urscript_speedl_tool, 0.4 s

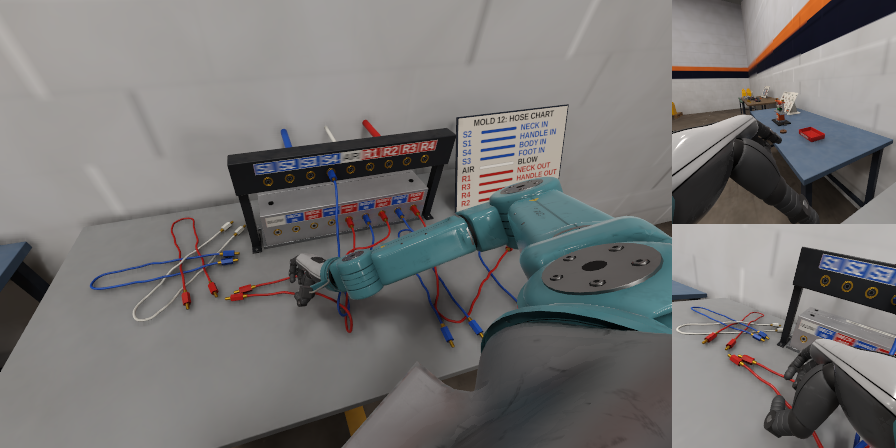R -96 545 378, -46 88 -9, -34 -8 94, 16, tips 17 25 107, 17 69 108, 7 43 74. L -588 385 -141, -30 70 65, 95 25 16, 72, tips 15 12 123, 16 -106 124, 6 -44 74. Base. Head -42 42. Camera 1449, 0 67 74, 100 0 0

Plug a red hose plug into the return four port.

speedl(in_tool([-0.005, 0.000, 0.018, 0.00, 0.00, 0.00]), a=5) # right
rq_move(228) # right
set_thumb([0.003, 0.008, -0.002]) # right
set_index([0.001, -0.009, -0.004]) # right
set_middle([0.000, 0.000, -0.003]) # right
speedl(in_tool([0.000, 0.000, 0.000, 0.00, 0.00, 0.00]), a=5) # left
rq_move(64) # left
set_thumb([0.000, 0.000, 0.000]) # left
set_index([0.000, 0.000, 0.000]) # left
set_middle([0.000, 0.000, 0.000]) # left
set_base([0.000, 0.000, 0.000])
set_head([0.00, 0.00])
